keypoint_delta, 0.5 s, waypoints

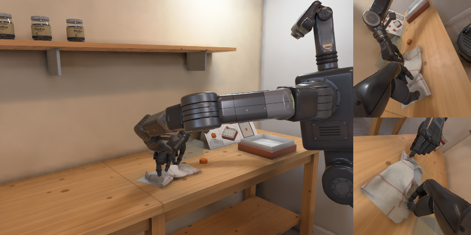R -10 438 1207, -9 99 9, -73 0 -68, 0, tips 15 40 123, 17 54 124, 6 45 63, -10 43 56, -22 42 51. L -61 401 1024, -9 99 5, -47 0 -88, 21, tips 15 -22 125, 15 -73 125, 7 -43 74, -10 -40 66, -21 -39 59. Base. Camera 1156, 0 18 98, 100 2 0

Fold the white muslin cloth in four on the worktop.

R500500500500500501500500501t501507498i501494498m500499501r500500500l500500500 L504537497498500498503499506t500501500i500500500m500500500r500500499l500500500 B500500500
